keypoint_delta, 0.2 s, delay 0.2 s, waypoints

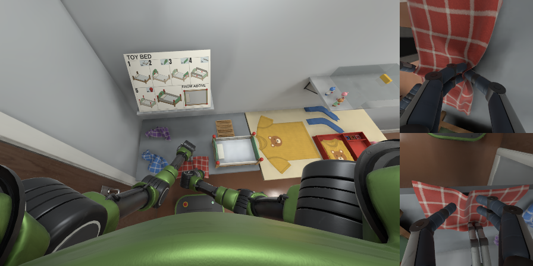R -33 1021 223, -15 95 29, -97 -9 -21, 36, tips 0 -27 145, 12 26 146, -12 26 147. L -71 1036 337, 2 97 -25, -6 26 97, 0, tips 0 4 146, 12 -8 147, -12 -9 147. Base. Camera 1063, 0 88 47, 100 0 0

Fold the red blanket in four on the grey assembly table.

R515484511519506508461498468t500483500i500517500m500517500 L500500501496516557504484439t500539499i500465500m500467499 B500500500
